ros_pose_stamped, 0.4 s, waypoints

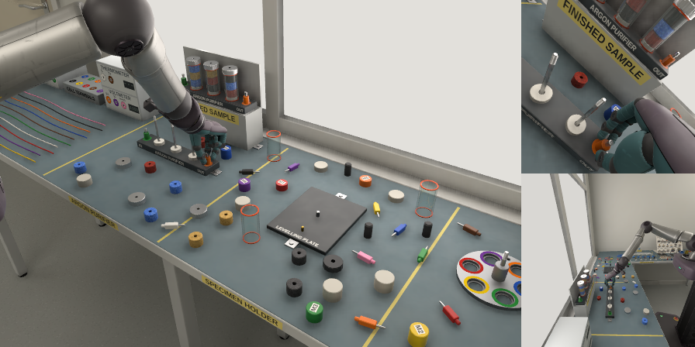R 630 104 42, 0 1 -100, 93 37 0, 13, tips 15 32 124, 24 59 126, 6 60 125, -10 43 56, -22 42 51. Base. Camera 103 -806 665, 51 66 -55, 78 -63 -4
pose: {position: {x: 0.6301, y: 0.1040, z: 0.0417}, orientation: {x: -0.561, y: -0.828, z: -0.002, w: 0.003}}
gripper: {position: 0.0126}
thumb: {thumb_x: 0.0152, thumb_y: 0.0317, thumb_z: 0.1244}
index: {index_x: 0.0243, index_y: 0.0587, index_z: 0.1257}
middle: {middle_x: 0.0061, middle_y: 0.0598, middle_z: 0.1252}
ring: {ring_x: -0.0099, ring_y: 0.0430, ring_z: 0.0561}
little: {little_x: -0.0220, little_y: 0.0422, little_z: 0.0508}
base: {forward: 0.0000, left: 0.0000, turn_left: 0.000}

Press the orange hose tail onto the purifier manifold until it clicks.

pose: {position: {x: 0.6298, y: 0.1047, z: 0.0572}, orientation: {x: -0.561, y: -0.828, z: 0.000, w: -0.001}}
gripper: {position: 0.0043}
thumb: {thumb_x: 0.0150, thumb_y: 0.0365, thumb_z: 0.1244}
index: {index_x: 0.0237, index_y: 0.0543, index_z: 0.1257}
middle: {middle_x: 0.0061, middle_y: 0.0561, middle_z: 0.1251}
ring: {ring_x: -0.0099, ring_y: 0.0400, ring_z: 0.0661}
little: {little_x: -0.0210, little_y: 0.0392, little_z: 0.0598}
base: {forward: -0.0004, left: -0.0005, turn_left: 0.000}
